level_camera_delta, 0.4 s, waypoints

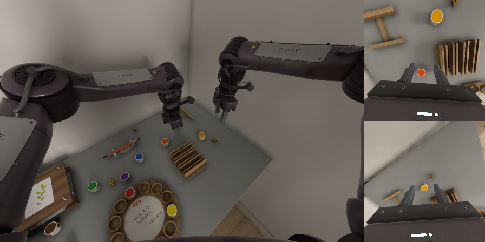R 173 445 442, 0 100 0, 21 0 -98, 50. L -33 505 407, 5 100 2, 37 0 -93, 50. Base. Camera 605, 0 74 68, 100 0 0

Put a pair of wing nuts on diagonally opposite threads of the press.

R499505497500500500500 L491501502500493500500 B500500500
